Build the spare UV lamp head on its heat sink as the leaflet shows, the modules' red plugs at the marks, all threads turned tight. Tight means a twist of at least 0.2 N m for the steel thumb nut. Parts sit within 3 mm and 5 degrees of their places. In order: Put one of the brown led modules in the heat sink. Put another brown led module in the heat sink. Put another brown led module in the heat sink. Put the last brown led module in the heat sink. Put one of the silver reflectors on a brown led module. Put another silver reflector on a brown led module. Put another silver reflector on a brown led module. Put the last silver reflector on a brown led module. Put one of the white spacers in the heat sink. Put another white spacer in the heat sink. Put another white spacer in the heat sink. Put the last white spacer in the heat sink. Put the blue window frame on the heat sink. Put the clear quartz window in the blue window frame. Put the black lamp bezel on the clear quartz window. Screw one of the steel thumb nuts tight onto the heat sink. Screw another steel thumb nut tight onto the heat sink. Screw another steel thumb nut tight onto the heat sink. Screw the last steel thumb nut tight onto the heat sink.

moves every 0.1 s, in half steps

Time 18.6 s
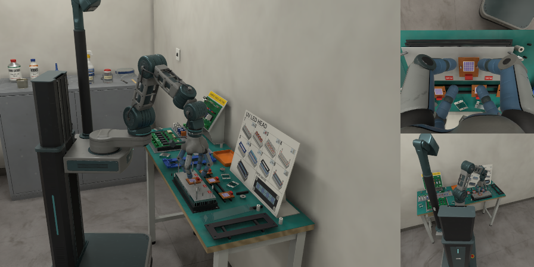C521 R497676602500600499541500591062t500459657i540500657m500540657r460500657e449578646

R590448465500498500500
R613478454
R621496451502496500500
R606510459
R579520470
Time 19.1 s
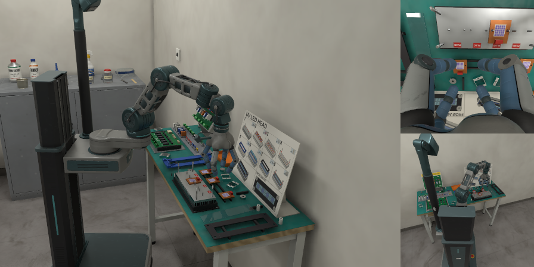C521 R523669591500600500539500592062t500459657i540500657m500540657r460500657e465589632

R546520482
R519510492
hold
hold
hold
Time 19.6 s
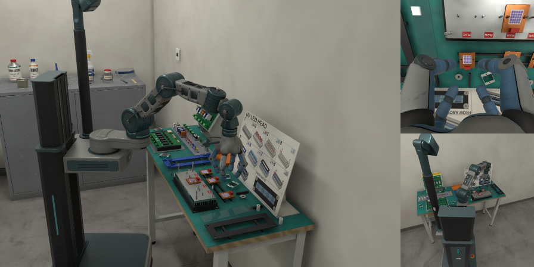C521 R529671588500600500539500592062t500459657i540500657m500540657r460500657e469594628

R502526500500498500500t500498500i503500500m500502500r497500500
R502554500
R502584500r498500500
R502594500e522532497
R502582500
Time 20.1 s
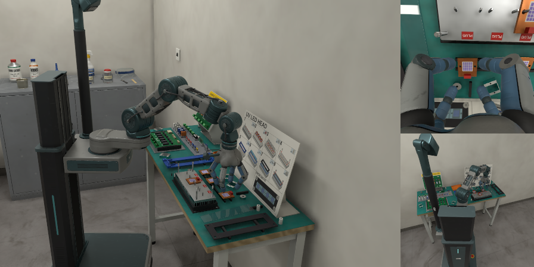C521 R529687588500600501538500592065t500458657i543500657m500542657r458500657e473599627

R500556502
R498526500
hold
hold
hold
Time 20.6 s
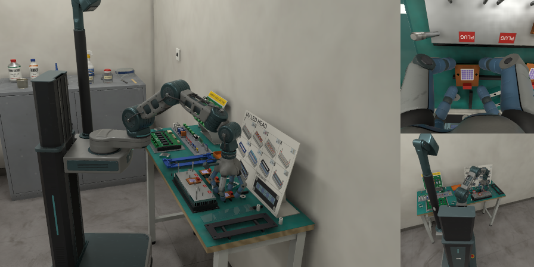C521 R529694588500600500539500592066t500458657i543500657m500542657r458500657e474601626

Rt500505500i495500500m500495500r504500500
hold
Rt500505500m500495500r504500500
Rt500499500i501500500m500501500r504500500
Rr504500500
Rr504500500
Rr504500500
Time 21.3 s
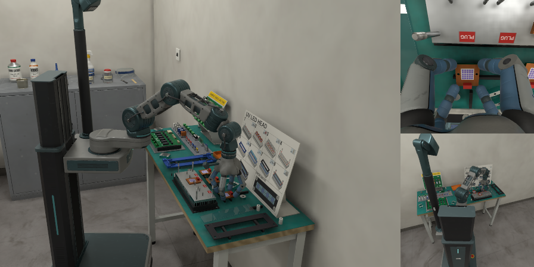C521 R529694588500600500539500592061t500460658i541500657m500540658r464500657e474601626

R500502500r504500500
Rr504500500
Rr504500500
Rr505500500
hold
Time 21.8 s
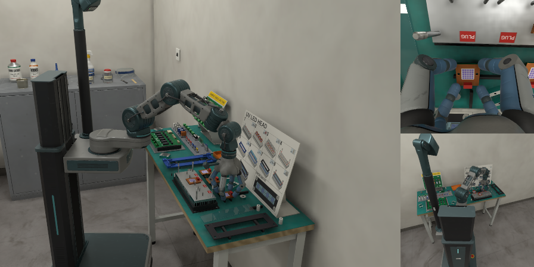C521 R529694588501600500539500592061t500460658i541500657m500540658r467500658e474601626

Rt500504499i494500499m500494499r505500498
Rt500507499i490500498m500490498r509500497
Rt500507498i490500497m500490497r509500496
Ri492500497m500492497r510500496
Rt500503498i491500497m500493497r511500496
Rt500504498i489500497m500492497r512500495
Rt500505499i488500497m500490497r514500495
Rt500506498i487500496m500489496r515500494
Rt500507498i486500496m500488496r516500494
Ri484500495m500487495r517500493
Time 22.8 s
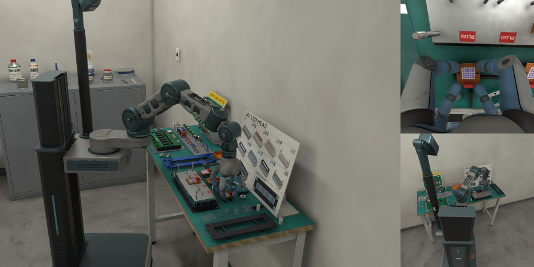C521 R529694588500600500539500592049t500466656i537500656m500534656r469500657e474601626

Rt500508497i483500494m500485494r518500492
Rt500509497i482500494m500484494r520500492
R500500500t500510496i481500493m500483493r521500491
R498490500i480500493m500482493r522500491
R498474500
R498446500
R492422501
R472410501
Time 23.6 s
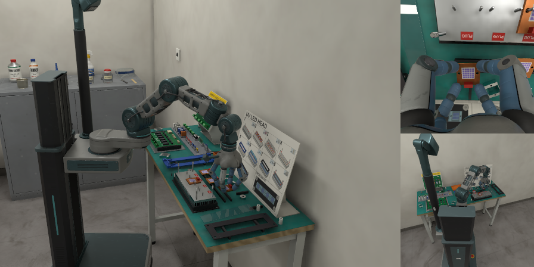C521 R529684588501600500539500592049t500466656i537500656m500534656r469500657e472597628

R446412503500502502500
R418438504
R398470505500504502500
R394502505
R404522506
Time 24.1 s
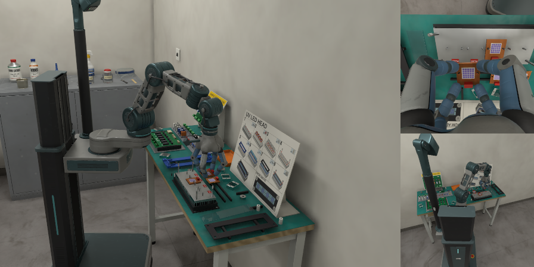C521 R507671590501600500541500591049t500466656i537500656m500534656r469500657e456583635

R438536504
R474540501
R494528501
hold
hold
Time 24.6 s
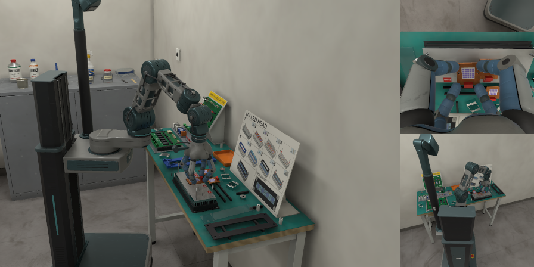C521 R499679590500600500541500591049t500466656i537500656m500534656r469500657e453582636

hold
hold
hold
R502512500500504500500
R506526497500506500500
R506532497
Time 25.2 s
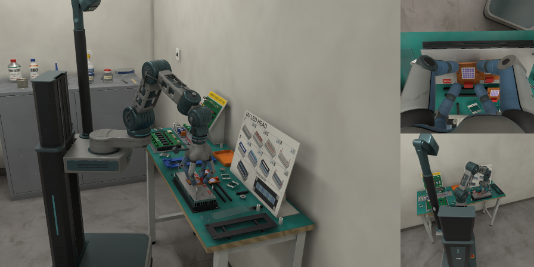C521 R500681590500600500543500590049t500466656i537500656m500534656r469500657e455583635

R502528500
R498516500
hold
R500500500500500498500
hold
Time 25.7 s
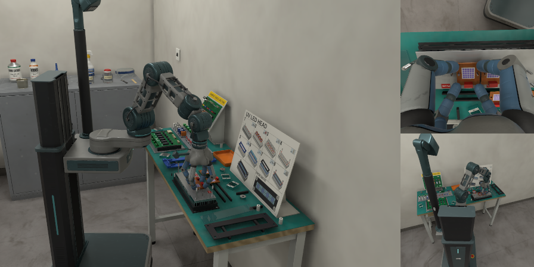C521 R500685590500600500543500590049t500466656i537500656m500534656r469500657e456584634

hold
Rt500509497i482500494m500484494r519500492
Rt500503499i490500497m500493497r508500496
Rt500496501i500500501m500503501r495500500
Rt500494501i503500501m500506501r491500500
Rt500493502i504500501m500507502r490500501
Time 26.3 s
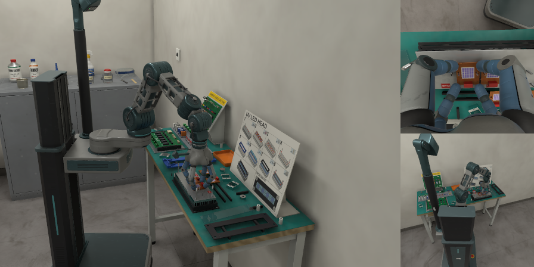C521 R500685590500600500543500590054t500463656i537500657m500536656r466500657e456584634

Rt500497501i505500501m500505501
Ri505500501r498500500
Ri505500501
Ri505500501
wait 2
Ri504500502
R500494500
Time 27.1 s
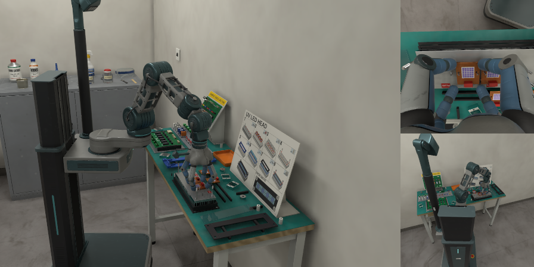C521 R500685590500600500543500590062t500459657i541500658m500541658r460500657e456584634

R500484500r500500501
R500466500i501500500
R500444500i498500499
R500436500i497500499
R500446500
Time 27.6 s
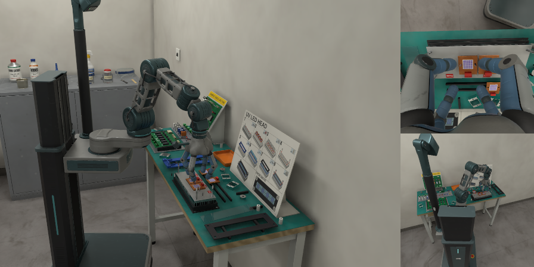C521 R500673590500600500543500590062t500459657i542500658m500541658r460500658e452581637

R500464500
hold
hold
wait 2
Rr499500500
Rt500492502i511500502m500507502r488500502
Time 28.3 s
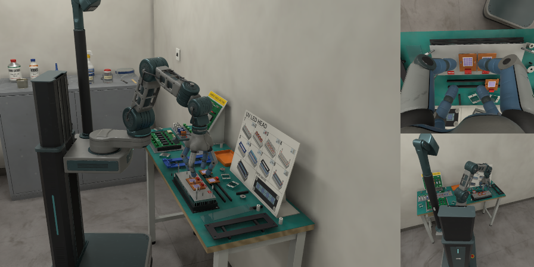C521 R500670590500600500543500590062t500459658i541500658m500541658r459500658e451580638

Rt500479504i533500504m500525505r458500502
Rt500460503i563500493m500537503r440500495
Rt500460499i564500484m500544498r435500482
Rt500473496i550500478r460500484
Rt500485496i523500487m500518496
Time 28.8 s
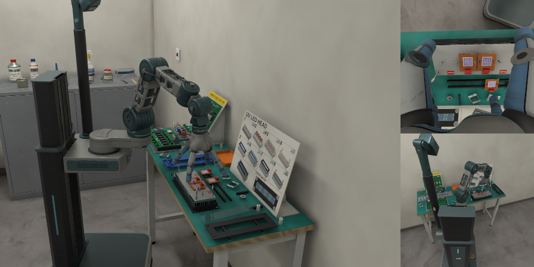C521 R500670590500600500543500590159t500411659i615500645m500589659r387500647e451580638

Ri513500490r490500492
Rt500497499r493500494
R500498500t500506500m500495499r492500493
R500496500t500512500i502500498m500489499
R500492500t500511500m500489500
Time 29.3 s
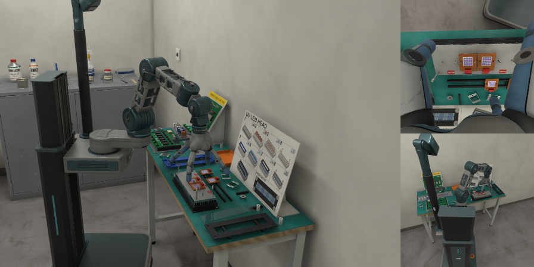C521 R500670590500600500543500590150t500416658i624500639m500585658r376500639e451580638

R500492502t500511500m500489500r499500499
R500492504t500511500m500489500
R503496512t500511500m500489500
R504498520500502500500t500511500m500489500
R505500528500504500500t500511500m500489500
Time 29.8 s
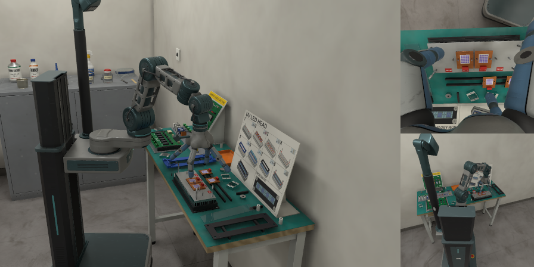C521 R501668593500600500544500590117t500433658i624500638m500569658r376500638e451580639

R504500532500506500500t500511500m500489500
R504500536500510500500t500511500m500489500
R505500540500514500500t500511500m500489500e500500530
R507500541500518500500t500512500m500489500
R507500541500518500500t500512500m500488500
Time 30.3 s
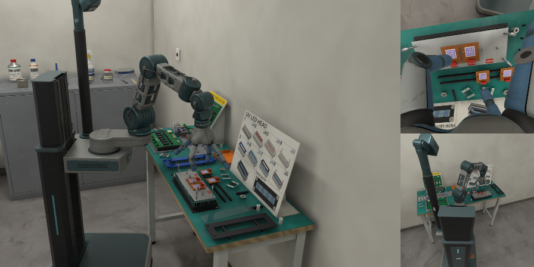C521 R502668603501600499554500584083t500451658i624500638m500553658r376500638e450579647

R505500540500520500500t500513499m500488499
R505500540500522500500t500506499m500487499
R507498537500522500500t500505500m500494500
R507500537502522500500m500495500
R507500537502524500500t500502500
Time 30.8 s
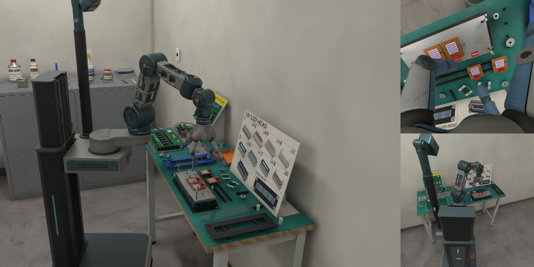C521 R504668613501600500570500571059t500462658i624500638m500540657r376500638e449578653

R505500538500524500500t500506498i498500502m500490497r504500503
R505500538500522502500t500500499i500500499m500498500r500500499
R505500538500522502500t500499500r499500499
R507500537500522500500t500497501
R507500537500522500500r499500500
